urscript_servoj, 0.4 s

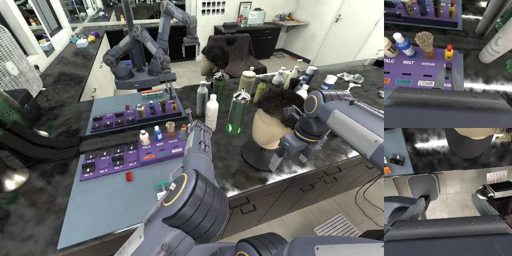R joints 2 -15 -21 106 -24 80 -20, 261 -420 244, 0 0 -100, 0 -100 0, 110. L joints -72 76 -55 70 10 30 43, 594 -172 130, 71 0 -71, 0 -100 0, 13. Torso joints 581. Base. Camera 51 -27 682, 71 -21 -67, -29 -96 0
servoj([0.0358, -0.2656, -0.3703, 1.8584, -0.4244, 1.4028, -0.3562]) # right
rq_move(0) # right
servoj([-1.2546, 1.3259, -0.9562, 1.2206, 0.1797, 0.5281, 0.7535]) # left
rq_move(225) # left
set_torso([0.581])
set_base([0.000, 0.000, 0.0000])

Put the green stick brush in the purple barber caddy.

servoj([-1.2551, 1.3725, -0.9500, 1.2385, 0.1849, 0.4860, 0.7771]) # left
rq_move(233) # left
